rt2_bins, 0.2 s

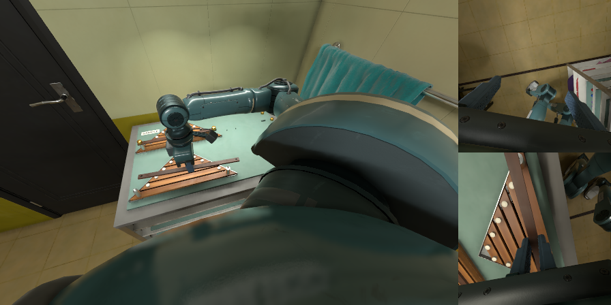R 368 -216 97, 0 -1 -100, -78 62 0, 14. L 302 435 238, 1 0 -100, 52 -85 0, 110. Base. Head -51 48. Camera 79 -61 503, 42 -52 -75, -78 -63 0

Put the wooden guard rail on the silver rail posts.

0 132 147 123 128 127 138 255 128 128 128 128 128 128 0 128 128 128 128 128
